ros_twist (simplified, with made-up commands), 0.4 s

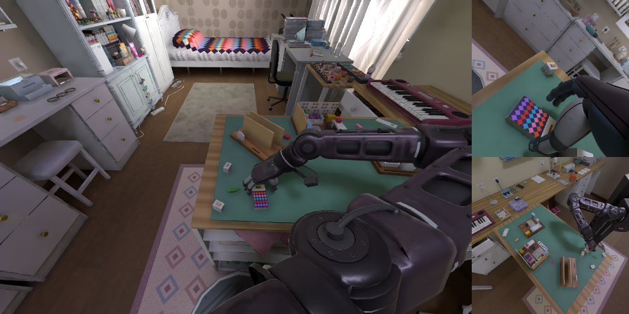R 272 -275 49, -1 0 -100, 58 81 0, 59, tips 13 3 104, 20 75 106, 5 75 105, -8 34 56, -18 33 50. Base. Head -38 46. Camera 113 -53 472, 55 -43 -72, -62 -79 0

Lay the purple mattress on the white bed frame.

twist: {linear: {x: 0.001, y: -0.004, z: 0.000}, angular: {x: 0.00, y: 0.00, z: 0.00}}
gripper: {position: 0.059}
thumb: {thumb_x: 0.000, thumb_y: 0.000, thumb_z: 0.000}
index: {index_x: 0.000, index_y: 0.000, index_z: 0.000}
middle: {middle_x: 0.000, middle_y: 0.000, middle_z: 0.000}
ring: {ring_x: 0.000, ring_y: 0.000, ring_z: 0.000}
little: {little_x: 0.000, little_y: 0.000, little_z: 0.000}
cmd_vel: {linear: {x: 0.000, y: 0.000}, angular: {z: 0.000}}
head: {pan: 0.00, tilt: 0.00}
